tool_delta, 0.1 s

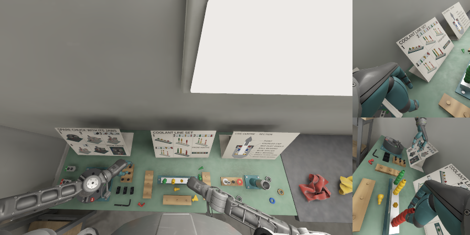R 98 840 -120, 0 100 0, -87 0 50, 3, tips 14 32 124, 16 57 126, 6 44 68, -10 40 60. L -293 792 -30, 18 98 -11, -47 -1 -88, 18, tips 15 -23 124, 15 -70 126, 6 -43 74, -10 -41 66. Base. Head 0 69. Camera 1817, 0 93 36, 100 0 0

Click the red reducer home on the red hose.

R500500500500500500497t505529488i506469484m500500497r500501497 L500500500500500500501t500500500i500500500m500500501r500500500 B500500500 E499500
